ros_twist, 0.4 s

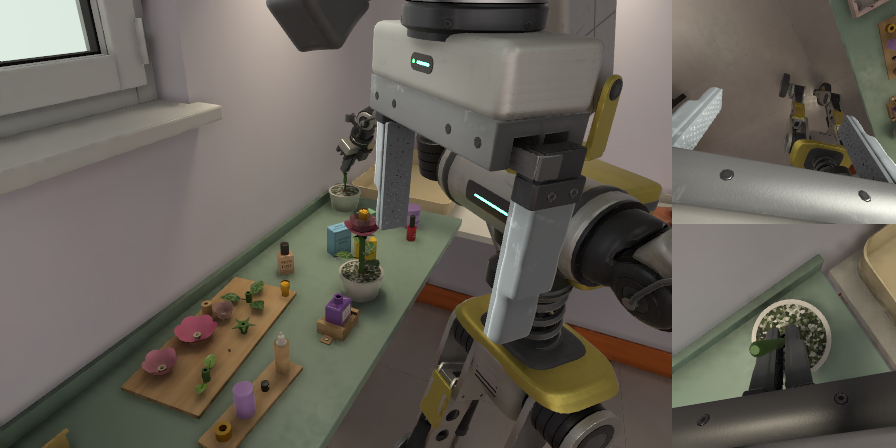R 9 -793 140, 16 -47 -87, -95 -32 1, 5. L 397 282 517, 0 0 -100, 0 -100 0, 110. Base. Camera 536 471 655, -32 -82 -46, -93 36 1

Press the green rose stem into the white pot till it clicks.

right_twist: {linear: {x: 0.001, y: -0.001, z: -0.053}, angular: {x: 0.00, y: 0.00, z: 0.00}}
right_gripper: {position: 0.000}
left_twist: {linear: {x: 0.000, y: 0.000, z: 0.000}, angular: {x: 0.00, y: 0.00, z: 0.00}}
left_gripper: {position: 0.110}
cmd_vel: {linear: {x: 0.000, y: 0.000}, angular: {z: 0.000}}
